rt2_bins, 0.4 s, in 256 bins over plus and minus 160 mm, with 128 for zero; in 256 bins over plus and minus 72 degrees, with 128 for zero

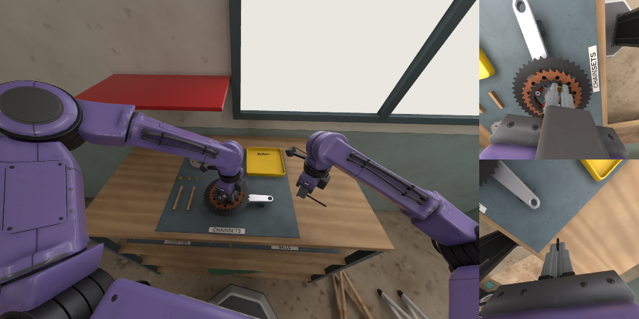R 470 -129 124, 0 0 -100, 89 -45 0, 4. L 426 114 85, 1 -1 -100, -96 28 -1, 8. Base. Head 13 46. Camera 128 18 599, 68 15 -72, 22 -98 0

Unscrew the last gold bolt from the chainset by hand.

0 128 128 128 128 128 128 255 128 128 128 128 128 214 254 128 128 128 128 128
